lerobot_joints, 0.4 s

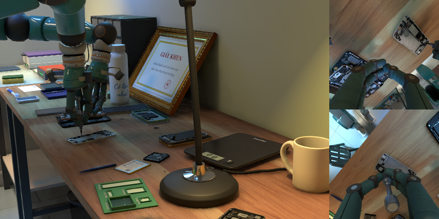R joints 128 51 -105 104 102 -65 27, 486 -82 66, 1 0 -100, 67 74 0, 4, tips 0 -9 145, 12 9 146, -12 13 146. L joints 106 35 -73 59 -77 93 -91, 562 49 56, -29 -12 -95, -70 -65 29, 0, tips 0 6 145, 12 -4 146, -12 -3 146. Torso joints 383. Base. Camera 172 -1256 391, 43 87 -25, 90 -45 -2
{"right_j1.pos": 127.7, "right_j2.pos": 51.4, "right_j3.pos": -105.4, "right_j4.pos": 104.3, "right_j5.pos": 101.6, "right_j6.pos": -64.5, "right_j7.pos": 26.6, "right_grip.pos": 3, "right_thumb_x.pos": 0.0, "right_thumb_y.pos": -9.4, "right_thumb_z.pos": 145.0, "right_index_x.pos": 11.5, "right_index_y.pos": 9.2, "right_index_z.pos": 146.0, "right_middle_x.pos": -11.5, "right_middle_y.pos": 13.2, "right_middle_z.pos": 145.6, "left_j1.pos": 106.5, "left_j2.pos": 34.9, "left_j3.pos": -73.3, "left_j4.pos": 59.3, "left_j5.pos": -77.2, "left_j6.pos": 92.5, "left_j7.pos": -90.7, "left_grip.pos": 0, "left_thumb_x.pos": 0.0, "left_thumb_y.pos": 5.7, "left_thumb_z.pos": 145.1, "left_index_x.pos": 11.5, "left_index_y.pos": -3.9, "left_index_z.pos": 146.3, "left_middle_x.pos": -11.5, "left_middle_y.pos": -3.2, "left_middle_z.pos": 146.3, "t1.pos": 383.3, "forward.pos": 0.0, "left.pos": 0.0, "turn_left.pos": 0.0}

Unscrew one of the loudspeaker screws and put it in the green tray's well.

{"right_j1.pos": 131.5, "right_j2.pos": 50.3, "right_j3.pos": -109.9, "right_j4.pos": 104.0, "right_j5.pos": 104.3, "right_j6.pos": -61.4, "right_j7.pos": 74.6, "right_grip.pos": 0, "right_thumb_x.pos": 0.0, "right_thumb_y.pos": 9.6, "right_thumb_z.pos": 135.0, "right_index_x.pos": 11.5, "right_index_y.pos": -0.8, "right_index_z.pos": 142.0, "right_middle_x.pos": -11.5, "right_middle_y.pos": -8.8, "right_middle_z.pos": 135.6, "left_j1.pos": 106.7, "left_j2.pos": 35.1, "left_j3.pos": -73.2, "left_j4.pos": 59.7, "left_j5.pos": -77.2, "left_j6.pos": 92.7, "left_j7.pos": -90.4, "left_grip.pos": 0, "left_thumb_x.pos": 0.0, "left_thumb_y.pos": 3.9, "left_thumb_z.pos": 144.4, "left_index_x.pos": 11.5, "left_index_y.pos": -2.4, "left_index_z.pos": 145.4, "left_middle_x.pos": -11.5, "left_middle_y.pos": -1.6, "left_middle_z.pos": 145.9, "t1.pos": 381.5, "forward.pos": 0.2, "left.pos": 0.0, "turn_left.pos": 0.0}
